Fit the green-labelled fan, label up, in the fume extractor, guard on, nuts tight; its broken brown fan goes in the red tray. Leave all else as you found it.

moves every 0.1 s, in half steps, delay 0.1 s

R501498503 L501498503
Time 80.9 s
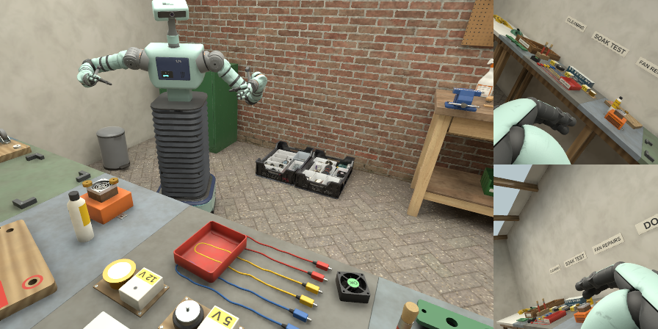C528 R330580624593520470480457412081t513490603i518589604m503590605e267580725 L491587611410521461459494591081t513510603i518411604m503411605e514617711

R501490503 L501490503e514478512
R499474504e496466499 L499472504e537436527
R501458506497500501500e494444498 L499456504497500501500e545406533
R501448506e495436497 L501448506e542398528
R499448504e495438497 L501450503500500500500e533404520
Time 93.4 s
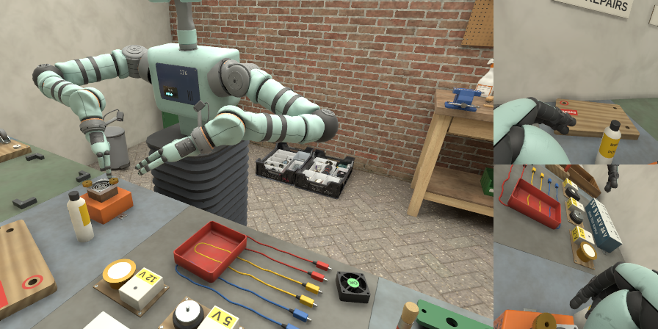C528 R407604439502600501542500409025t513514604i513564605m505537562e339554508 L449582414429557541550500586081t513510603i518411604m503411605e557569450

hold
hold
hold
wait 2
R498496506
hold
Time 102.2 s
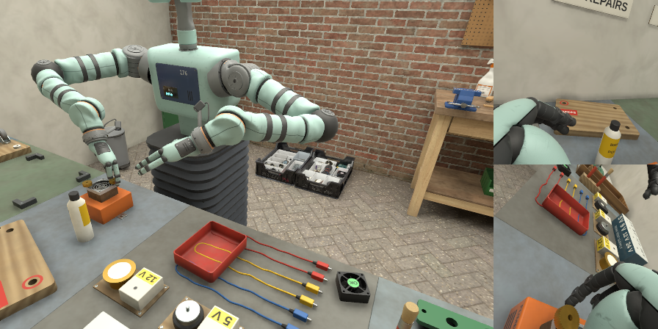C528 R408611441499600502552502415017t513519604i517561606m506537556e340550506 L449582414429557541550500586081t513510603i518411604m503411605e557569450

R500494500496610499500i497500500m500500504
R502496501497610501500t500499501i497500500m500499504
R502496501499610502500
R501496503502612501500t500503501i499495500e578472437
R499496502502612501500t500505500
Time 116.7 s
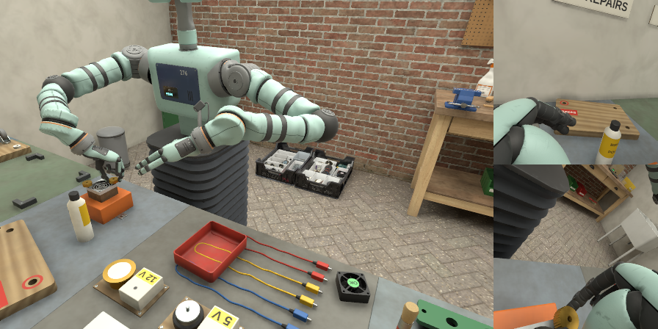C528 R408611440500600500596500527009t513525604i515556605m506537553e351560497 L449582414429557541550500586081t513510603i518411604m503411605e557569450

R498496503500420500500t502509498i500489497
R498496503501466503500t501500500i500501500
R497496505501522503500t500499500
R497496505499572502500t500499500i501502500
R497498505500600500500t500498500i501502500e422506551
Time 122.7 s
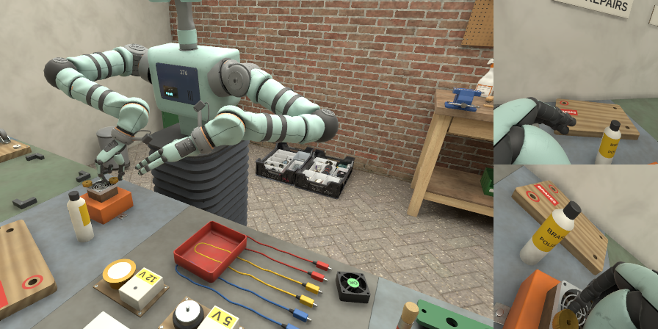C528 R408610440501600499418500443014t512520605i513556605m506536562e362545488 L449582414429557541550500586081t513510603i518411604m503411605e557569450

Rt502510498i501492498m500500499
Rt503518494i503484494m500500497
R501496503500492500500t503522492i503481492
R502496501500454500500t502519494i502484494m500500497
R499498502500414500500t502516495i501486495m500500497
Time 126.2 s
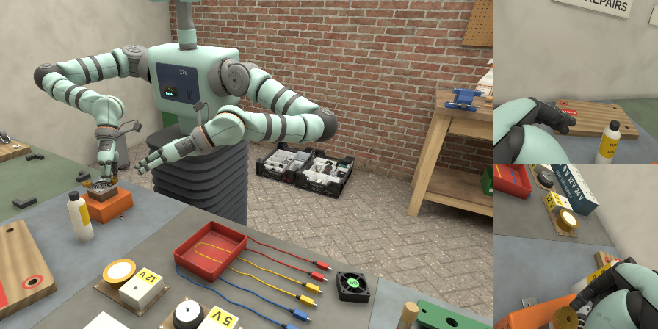C528 R408611441501600501494501400018t513518604i512561605m505537559e344552502 L449582414429557541550500586081t513510603i518411604m503411605e557569450

R501496503499612502500t500505500i500495500m500500503
R501496503501612503500t500506500e590456438
R501496503501592503500t500506500i501494500
R498494503501550503500t500502499i501498499
Rt501506498i501495498m500500499
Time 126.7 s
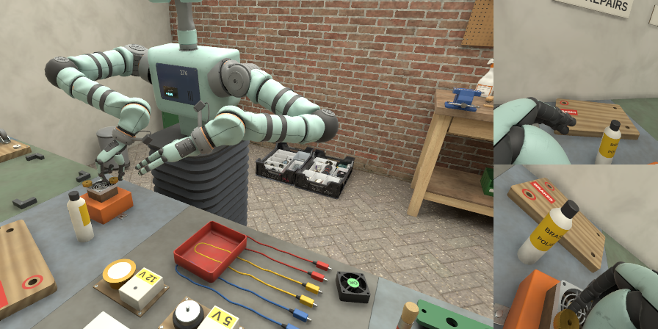C528 R408610440500600499417500445013t512521605i513556606m505537563e363545487 L450582414429557541550500586081t513510603i518411604m503411605e557569450

R498496503500504500500t502511497i501491497m500500497
Rt502513497i501490498
Rt501508498i500495499m500500497
R501496503502484501500t501506499i500498500m500500497
R501498503500444500500
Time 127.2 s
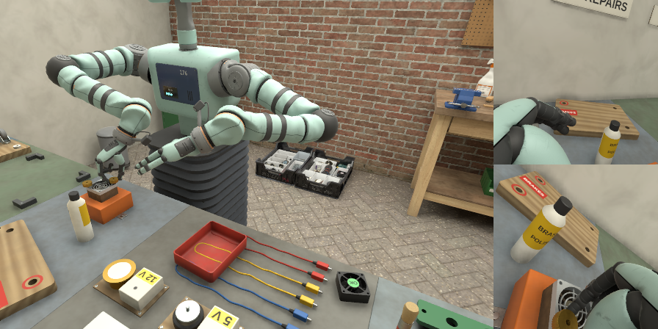C528 R408610440500600500416500446012t512521604i513554605m505537559e365543486 L449582414429557541550500586081t513510603i518411604m503411605e557569450

R498498503501412498500m500500497
R497498505501400498500t501508499i501494499
R498498503498398499500t500509498i501492498m500500497
R498498503498396499500t499510498i501491498
R498498503500396500500t498511497i501489497m500500498
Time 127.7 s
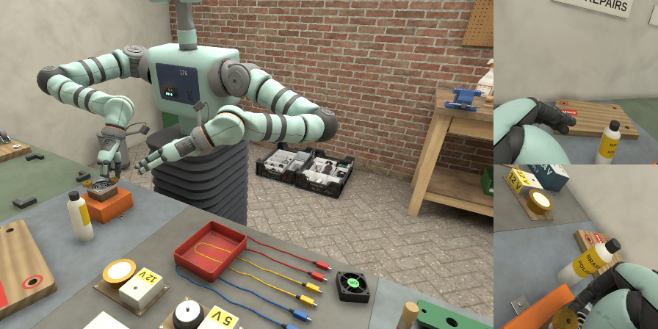C528 R408610440500600501484501401011t514523605i513555605m505537555e349553498 L449582414429557541550500586081t513510603i518411604m503411605e557569450

R498498503500396500500t498512496i502488496m500501498
R498498503501398498500i502486496
R496498502499398497500
R497498501499398497500i502486496
R497496501501398498500
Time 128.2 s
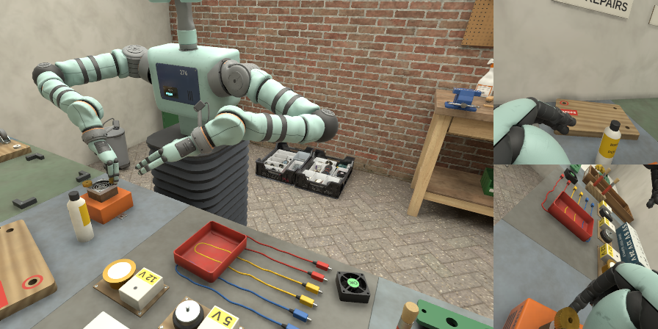C528 R408610441498600500572501431010t513524604i512556605m505538553e340552506 L449582414429557541550500586081t513510603i518411604m503411605e557569450

R497496501502400497500
R499496502502404497500
R499496502501412498500
R499496502501422498500
R498496503501432498500
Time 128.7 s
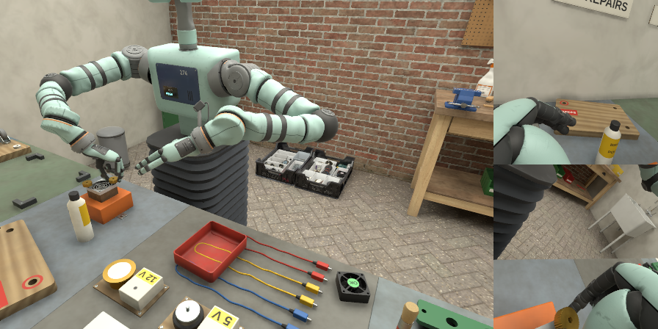C528 R408610440500600500599500512010t513525604i513556605m505538553e349559499 L449582414429557541550500586081t513510603i518411604m503411605e557569450

R499496502500440500500
R499496502500448500500
R498494503500458500500
R499492502499464502500
R499492502501470503500
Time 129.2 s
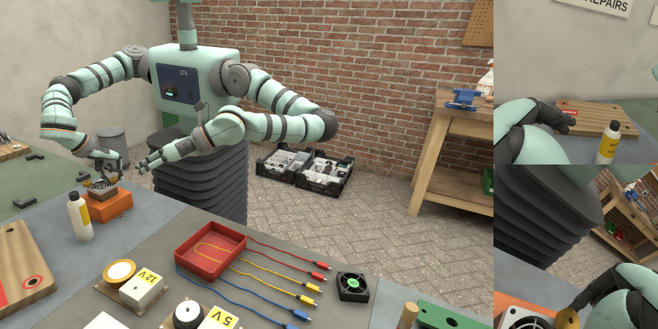C528 R408610440501600500581500558010t512525604i513556605m505538553e360559490 L449582414429557541550500586081t513510603i518411604m503411605e557569450

R501492503502480501500
R499490502500490500500
R498490503
hold
hold
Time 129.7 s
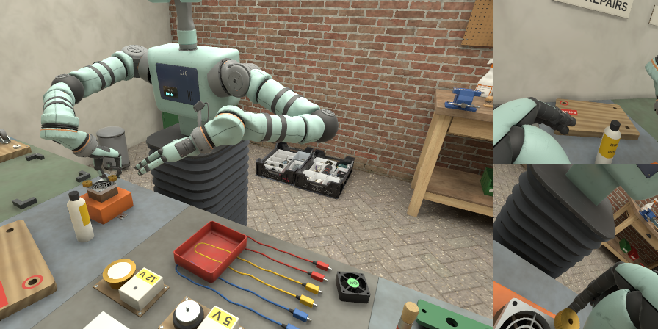C528 R408608440500600500573500568010t512524604i513555605m505538553e364557488 L449582414429557541550500586081t513510603i518411604m503411605e557569450

hold
hold
R499492504500502500500
R497486508500506500500
R487482515500518500500
R473482525500534500500e441492535
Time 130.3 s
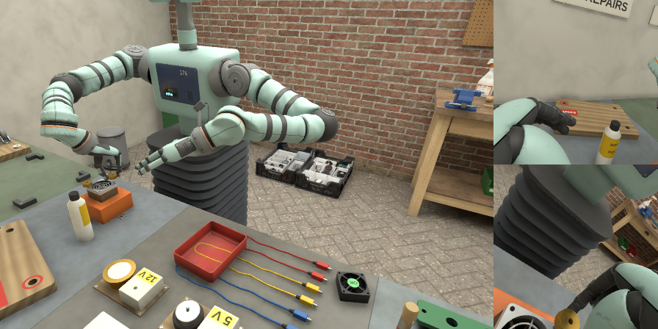C528 R408607441500600500576500565010t512524604i513555605m505538553e363557488 L449582414429557541550500586081t513510603i518411604m503411605e557569450

R457488539500554500500e412496559
R445494550500568500500e399502582
R442498555499576497500e401504597
R442500555499576497500
R443514553501566498500
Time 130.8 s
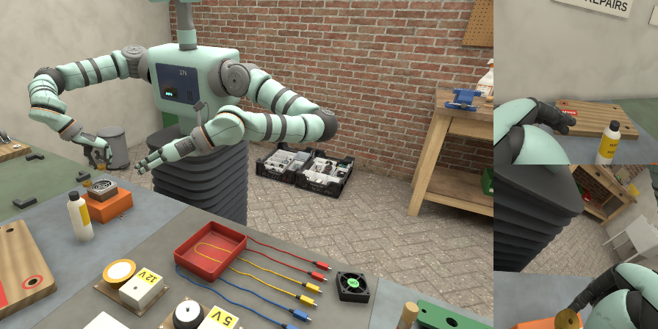C528 R395605452500600499599500513010t512524604i513555605m505538553e340556507 L449582414429557541550500586081t513510603i518411604m503411605e557569450

R449530548501552498500
R456548540500534500500
R462562535502522501500
R471566526502528501500
R481562518500540500500
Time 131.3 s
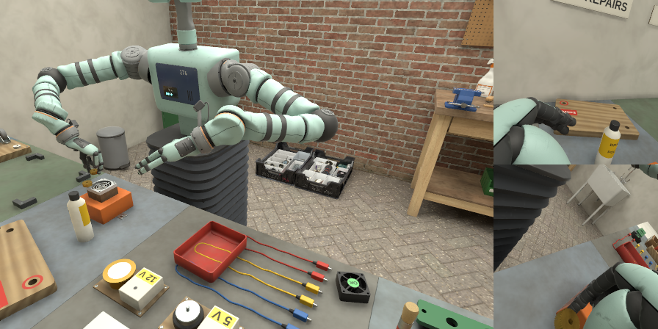C528 R382618463500600500596500474010t512524604i513555605m505538553e328560529 L449582414429557541550500586081t513510603i518411604m503411605e557569450

R489552512500548500500t501511498i502485495
R496542507500550500500
R501532503500538500500
R502522501497524501500t501510498i502490497
R502514501t500504499i500497499
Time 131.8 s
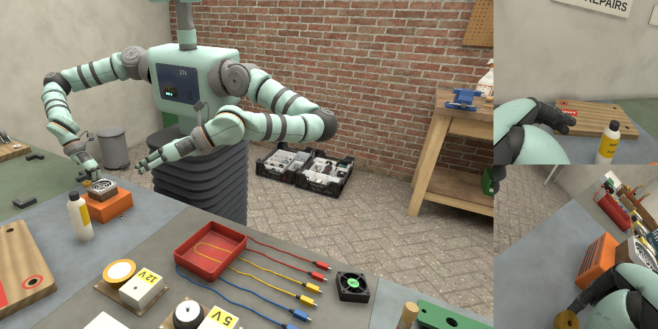C528 R380631465500600501579500438011t511522605i513554605m505538553e326565538 L449582414429557541550500586081t513510603i518411604m503411605e557569450

R501506503500504500500t500500499i500501500
R501502503t500499499i500502500
Rt500498500i500502500
Rt500498500i500502500
Rt501495500i500506500m500500501
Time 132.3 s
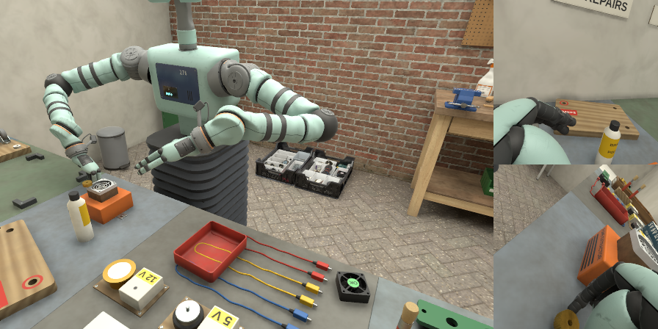C528 R380633465500600500577500436015t511520604i513557605m505538553e327567538 L449582414429557541550500586081t513510603i518411604m503411605e557569450

Rt501494500i500507500m500499505
Ri500506500m500498506
Rt501497500m500499506
R499492502m500500505
R499482502
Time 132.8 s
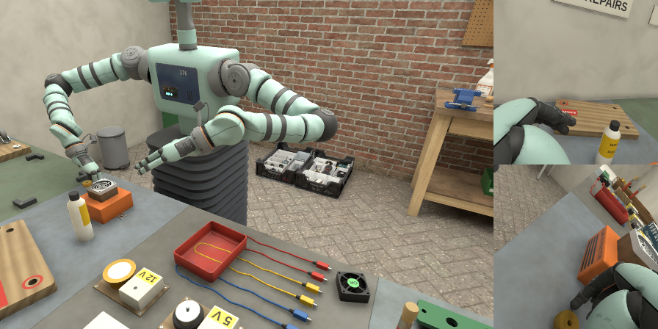C528 R380633465500600500577500436023t512514604i513564605m505536559e326567538 L449582414429557541550500586081t513510603i518411604m503411605e557569450

R502466501500504500500
R502446497500514500500m500500501
R505430489500532500500
R508422481500550500500
R511422473499564502500t500501500
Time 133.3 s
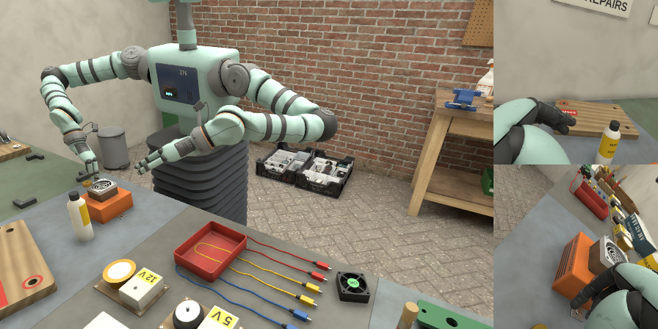C528 R381620463500600501564501423024t512514604i513564605m505536562e325560538 L449582414429557541550500586081t513510603i518411604m503411605e557569450

R516428465500576500500
R521442451498582499500
R526460433498582499500
R530476424500578500500
R531490422500574500500
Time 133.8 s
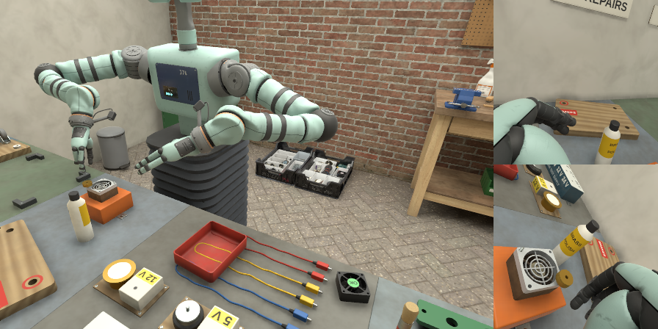C528 R386605449500600500498500400023t513515604i513564605m505536562e329556525 L449582414429558541550500586081t513510603i518411604m503411605e557569450

R526496436499560502500
R519498457499540502500
R509498480500542500500
R503498495498564499500
R502498501498580499500
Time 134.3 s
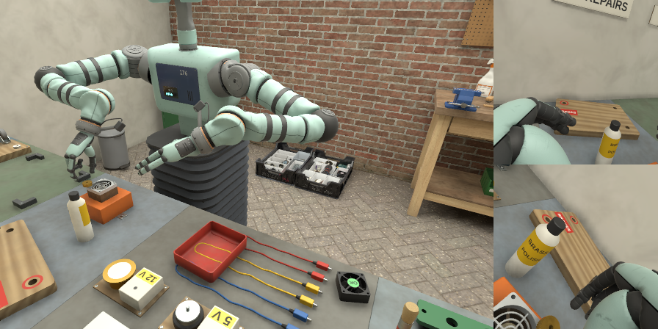C528 R391604436500600501449500414023t513515604i513564605m505536562e343554503 L449582414429557541550500586081t513510603i518411604m503411605e557569450

R501498503500584500500
R501498503502566501500
R501498503500532500500
hold
R497496505500500500500
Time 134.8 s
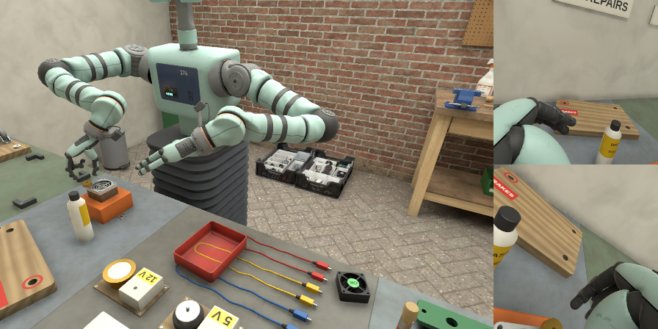C528 R391604435500600500412500453023t513515604i513564605m505536562e354547493 L450582414429557541550500586081t513510603i518411604m503411605e557569450

hold
R499500504t500502500i500498500
R501504503t501512498i501489498m500500499
R501510503t500503500i500497500m500500501
R499518504t501512498i501489498m500500499
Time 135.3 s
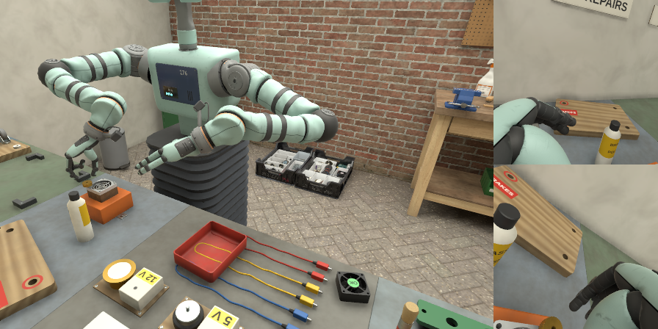C528 R391605435500600500412500452015t513520604i513559604m505536562e354547493 L449582414429557541550500586081t513510603i518411604m503411605e557569450

R498520506t500495501i500504501m500500501
R498518503
R499514502t499500501i499500501
R501510503i500497501
R501504503i500496500
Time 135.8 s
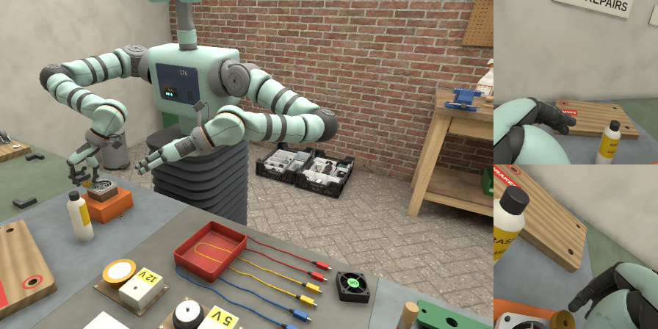C528 R391610436500600501412500452015t513520604i513559605m505536562e354551493 L449582414429557541550500586081t513510603i518411604m503411605e557569450

Rt500501500i500497500
Rt501508498i501492498m500500499
Rt502518495i502483495m500500497
Rt503526490i504476490
R499498502500476500500t503528489i504476489m500500497
R499498502500434500500t504528489i505476489m500500497
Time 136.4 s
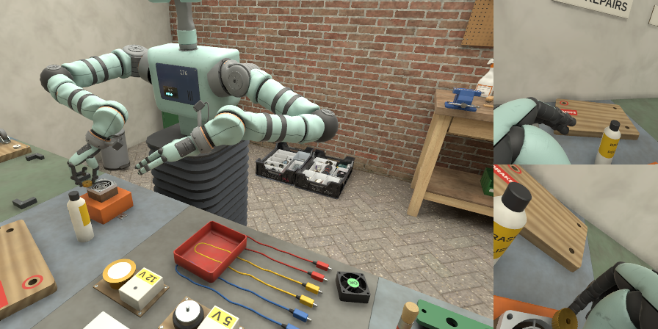C528 R391611436500600501413500450010t512523604i513554605m505536560e354552493 L449582414429557541550500586081t513510603i518411604m503411605e557569450

R498498503500406500500e438534557
R498498503498396499500t505527489m500500497
R501498503498394499500t503525490i504478490
R501498503498394499500t503524491i504479491m500500497
R501498503501394498500t502522492i503480492
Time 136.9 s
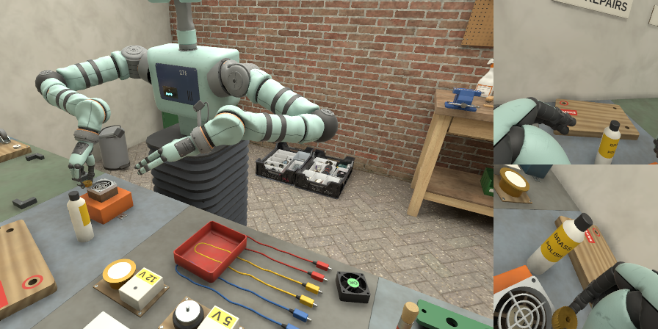C528 R391611436499600501485501401009t512524604i515555605m506536556e340558507 L449582414429557541550500586081t513510603i518411604m503411605e557569450

R502498504501394498500t504523491i501477490m500500498
R501496503498418499500t502512497i501487496m500500499
Rt499500500i502498500m500500501
R499496504498516499500t499499500i502500500
R501498506500564500500t499499500i501501500
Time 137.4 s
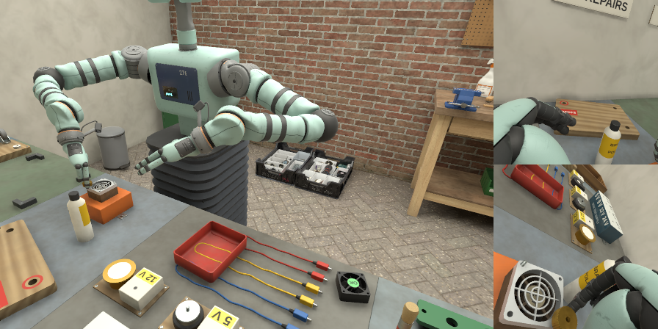C528 R391611436499600500546500411011t512523604i514556605m506536554e335557514 L449582414429557541550500586081t513510603i518411604m503411605e557569450

R499498504501592498500t500498500i501501500
R499498502500602500500t500497500i501502500
R499498502499606502500i501502500
R499496502499606502500i502501500e554486437
R501496503501606503500t501504501i497497500m500500507
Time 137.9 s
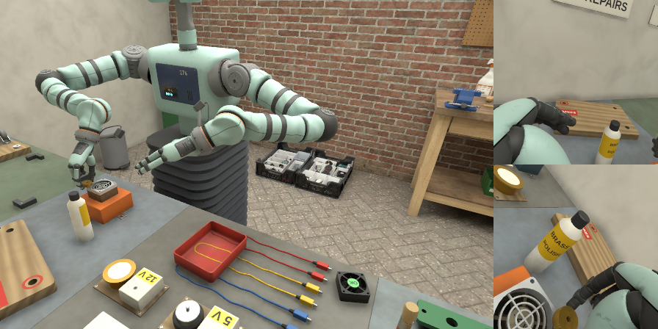C528 R391611436501600500461501408015t511520604i516559606m506536555e340558506 L449582414429557541550500586081t513510603i518411604m503411605e557569450

R501496503501606503500
R502494501501582503500t502500500i497496500
R499494502501540503500t502504499
R498496503t502512497i501490497m500500499
Rt503520494i503484494m500500497
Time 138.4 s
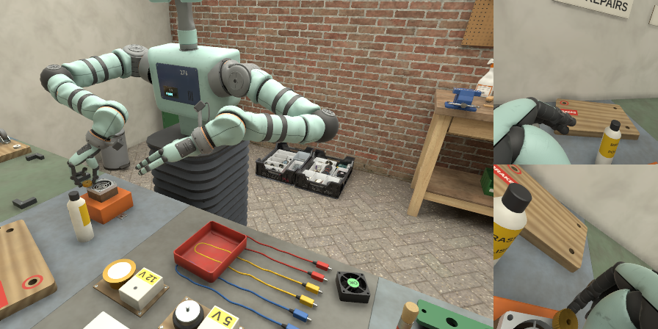C528 R391611436500600500412500453013t512521605i513556606m506536562e354551493 L450582414429557541550500586081t513510603i518411604m503411605e557569450

Rt502517495i502486495
R499496502500474500500t503518495m500500497
R500498500500430500500t503520494i502485495m500500497
R499498502500400500500t503521493i502483494
R498496503498390499500t504522492i503482493m500500497
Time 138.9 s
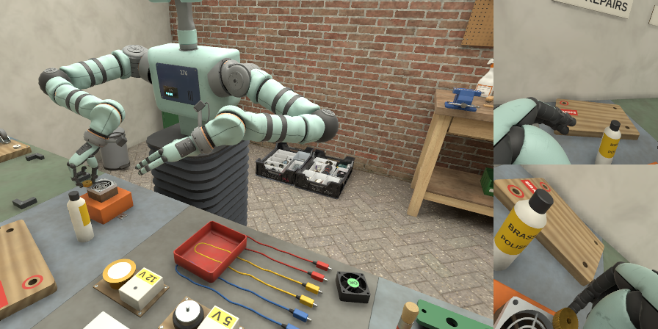C528 R391611436500600501433500426010t511523604i513554605m506536557e350555497 L449582414429557541550500586081t513510603i518411604m503411605e557569450

R499498502499390497500t503523491i503480492e442510565
R501498503500390500500t503524491i504479492m500500497
R502498504500390500500t502523492
R502498504499392497500t502522492m500501498
R501498503501394496500
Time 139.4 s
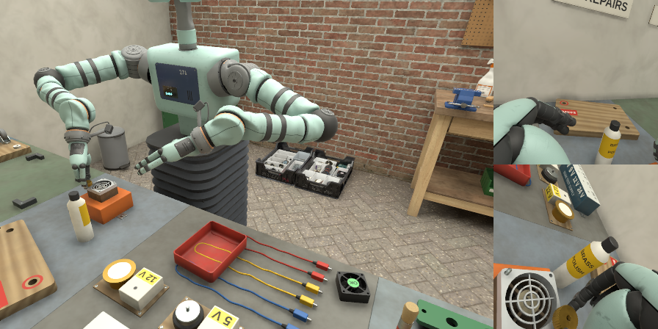C528 R391611436498600501529501404008t511526604i515556605m506536554e336557512 L449582414429557541550500586081t513510603i518411604m503411605e557569450

R499496504501392498500
R499496504501390498500
R501498506501388498500t505520493
R501498506501388496500
R500496507501390498500
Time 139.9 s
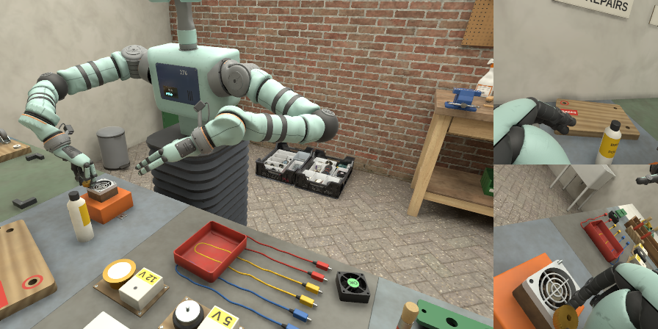C528 R391611435499600499597501476008t510526604i516556606m506537553e340560508 L449582414429557541550500587081t513510603i518411604m503411605e557569450

R500496507500390500500
R498496506502388501500t507520493
R498496506502410501500t504511497i499487496e589496442
R497496508501456503500t501501500i500499500
R496496507501510503500t499500500i501501500
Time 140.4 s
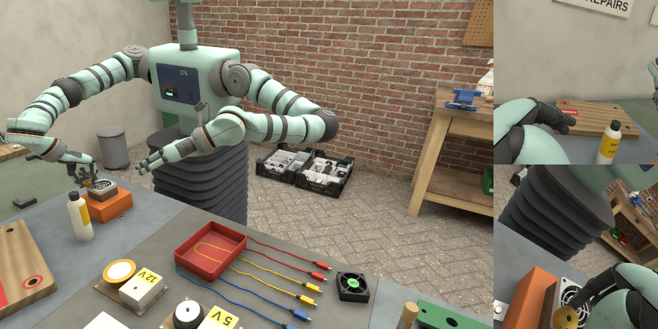C528 R391611435501600500579499562009t510525604i515556605m506537553e361561490 L450582414429557541550500586081t513510603i518411604m503411605e557569450

R496498507502562501500t499499499i501502500
R496498507502596501500i501502500
R498496506500608500500t501498500i501502500
R501496503500610500500t501497500i501503500
R502496501498612499500i501503500
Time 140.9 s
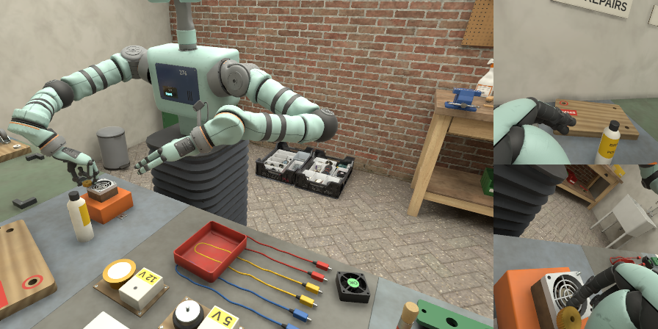C528 R390611436499600500600501496014t509523604i516560606m506537553e348564501 L449582415429558541550500586081t513510603i518411604m503411605e557569450

R502498501498612499500i500502500
R501498503499612497500t501497501i498500500m500499503
R502496504499610497500t502497501i497498500m500499506
R502496504498610499500m500499506
R501496503498610499500t502499500i498499500m500500505
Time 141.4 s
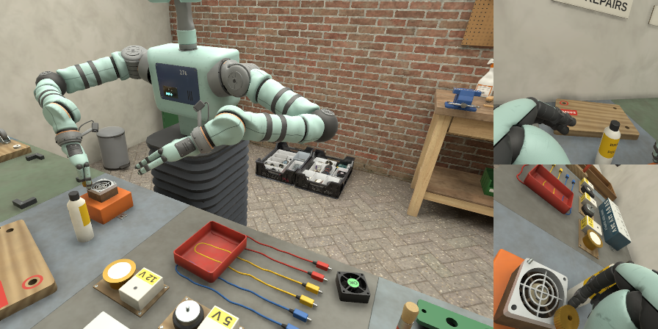C528 R391611436499600501547502412018t511519604i515561606m506536557e335560514 L449582414429557541550500586081t513510603i518411604m503411605e557569450

R502496501498610499500m499500504
R500496500499612502500
R500496500499612502500
R499496502499612502500t501505500i500493499
R499496502501612503500m500501501
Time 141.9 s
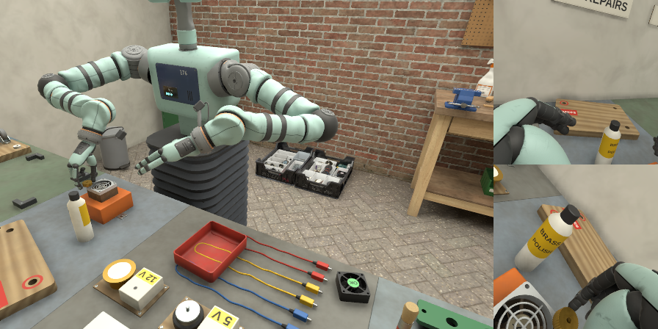C528 R391611436501600500447501415018t512518604i513561606m505536562e343560505 L449582414429557541550500586081t513510603i518411604m503411605e557569450

R499496502501588503500
R501496503501544503500t501501500i500499500
R498496503501514503500t501509498i501492498m500500499
Rt502518495i502484495m500500497
Rt502523492i503480492
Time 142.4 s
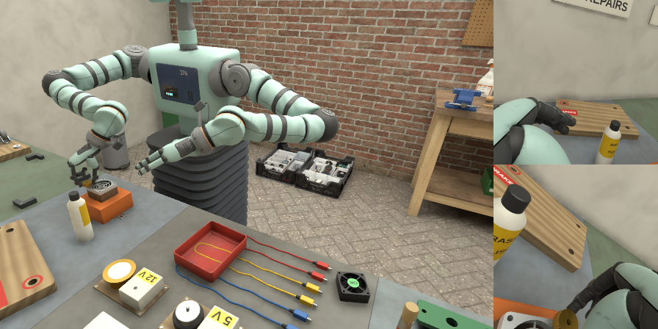C528 R391611436500600500412499453012t513522605i514554605m505537562e354556494 L449582414429557541550500586081t513510603i518411604m503411605e557569450

R499498504501478498500m500500497
R501498503501436498500t502524492i502480492m500500497
R498498503500402500500t502523492i502480492e441534559
R497498505500390500500m500500497
R499496504500390500500
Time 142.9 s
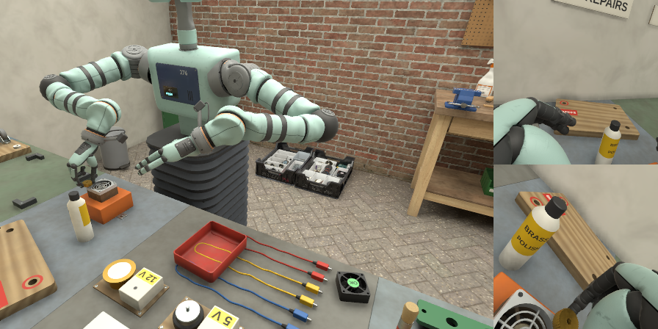C528 R391611436500600501448501415010t514523604i513554605m505537557e346560501 L449582414429557541550500586081t513510603i518411604m503411605e557569450

R499498504498390499500
R499498504499388497500t500521492i503478491m500500498
R498498503501388498500
R498498503499390497500
R496496502499390497500t500520493m500501498
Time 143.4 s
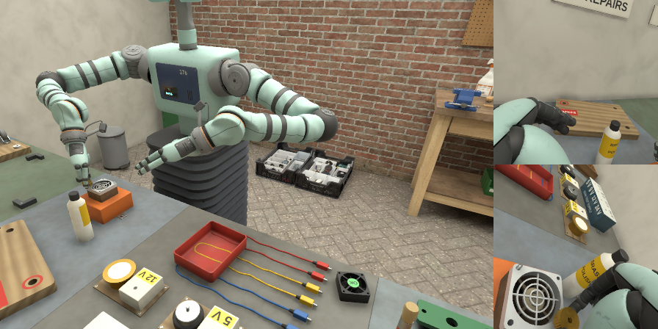C528 R391611436498600501547502412009t514525604i512555605m505537554e336560514 L449582414429557541550500586081t513510603i518411604m503411605e557569450

R496498502499390497500
R498498503499390497500
R498496503501388498500
R498496503501388498500
R498498503500388500500
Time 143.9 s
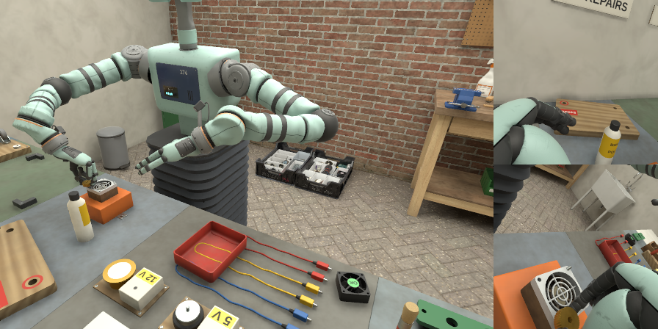C528 R391611436500600500600500496009t513525604i513556605m505538552e344563505 L449582414429557541550500586081t513510603i518411604m503411605e557569450

R498496503500388500500
R498496503500412500500t500511497i502487496
R498496503499458502500t500501500i500499500
R498496503501510503500t501499500i500501500
R498498503502562501500t500499500i500501500
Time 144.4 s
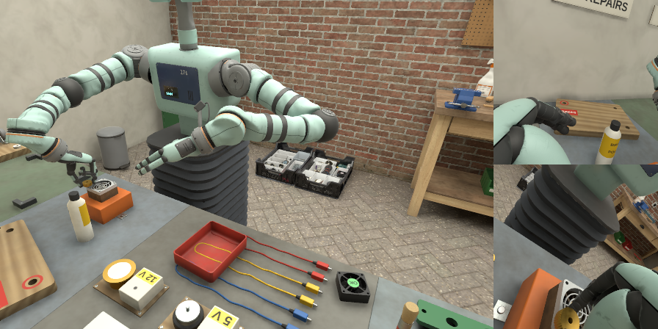C528 R391611436500600500579500561011t512524604i512557605m505538552e362560490 L450582414429557541550500586081t513510603i518411604m503411605e557569450

R498498503500596500500t500498500i500501500
R499496504500610500500t501497500i500502500e414514570
R501496503498612499500i500502500
R501498503498612499500
R501496503498612499500i500501500
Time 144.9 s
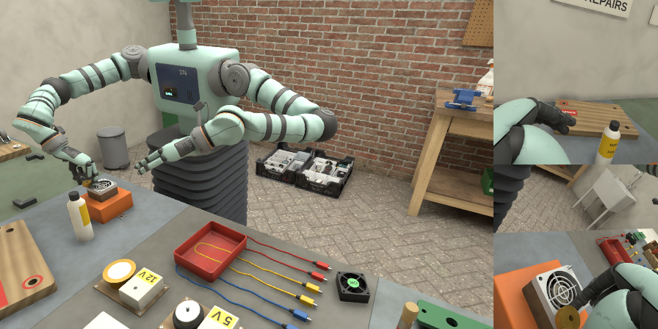C528 R391611436499600500597501476016t513521604i512561606m505538552e344563505 L449582414429557541550500586081t513510603i518411604m503411605e557569450

R501496503498612499500t500498500m500500501
R502496504498610499500i500499500m500499502
R504496505499606497500t500498500m500500505
R503496502497606498500m500500505
R500496500496608499500m500500505
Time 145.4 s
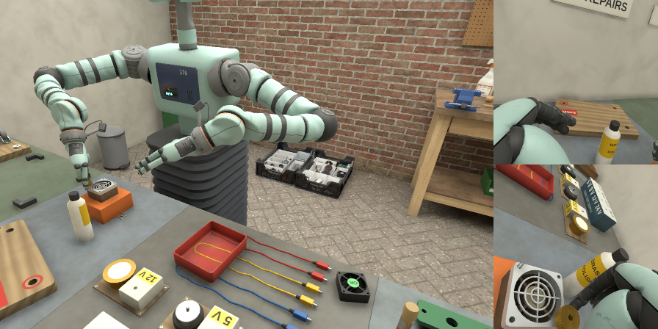C528 R391611436499600502529502404018t513519604i512560606m505537556e335556513 L449582414429557541550500586081t513510603i518411604m503411605e557569450

R500496500497612501500m500501503
R500496500500612500500m500500502
R500496500500610500500t500504501i500494500m500499504
R501496503501610503500m500499503
R501496503501594503500t500504500i500494500
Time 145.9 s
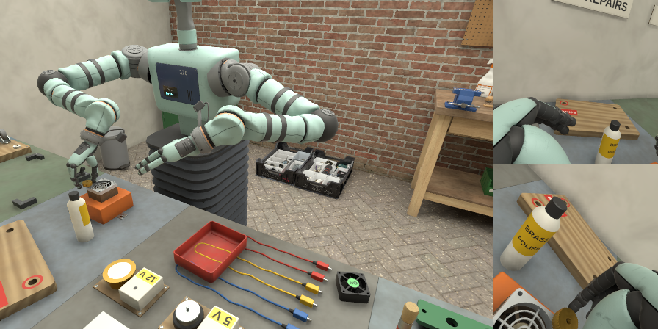C528 R391611436501600500432501426015t513520605i512558606m505537561e346557501 L449582414429557541550500586081t513510603i518411604m503411605e557569450

R501494503501552503500
R498496503t501510497i502491497m500500499
R497498505500502500500t502518495i503483494m500500497
Rt503522492i504479491
Rt503522492m500500497
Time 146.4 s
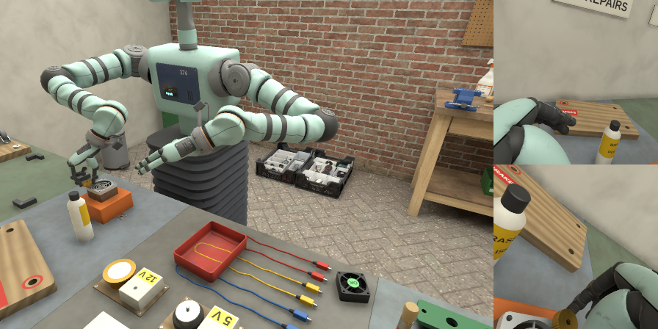C528 R391611436500600500412500452011t513522604i514553605m505537560e354553493 L449582414429557541550500586081t513510603i518411604m503411605e557569450

R501496503500482500500t502524492i502479492m500500497
R501496503500440500500t503523492
R501498503501406498500m500500497
R498498503500392500500t503521493i504480492
R498496503498388499500t501518494i503481493m500500498e439512565
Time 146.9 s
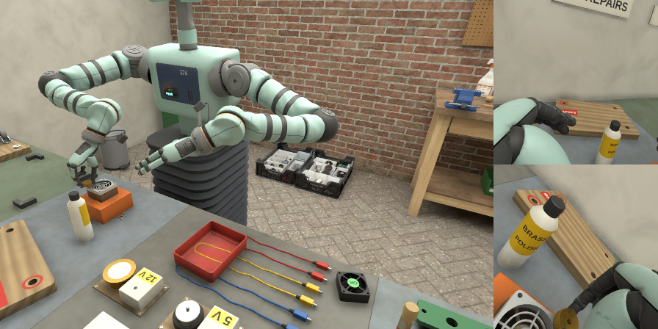C528 R391611436500600501445501416010t514523604i513554605m505537556e347558500 L449582414429557541550500586081t513510603i518411604m503411605e557569450

R499496504498388499500t500517495i503483494m500500498
R499498504500388500500t499516495
R499498504501388498500t499515495m500501498
R499498504499390497500t498514496
R498498503499390497500t500516495i503479492
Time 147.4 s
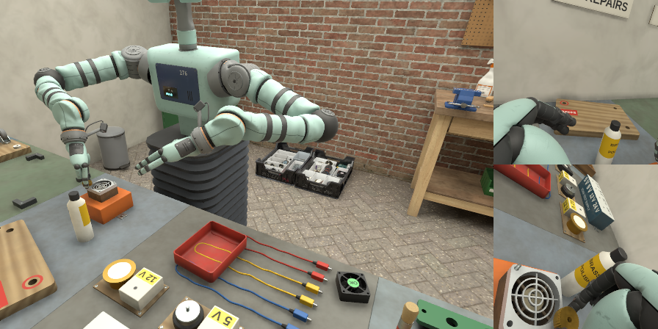C528 R391611436498600501545502411010t514524604i513556606m505537553e335557513 L449582414429557541550500586081t513510603i518411604m503411605e557569450

R496498502499390497500t500518494i503477491
R498496503499388497500
R498496503499388497500
R498498503501388498500
R498498503500388500500i504478492
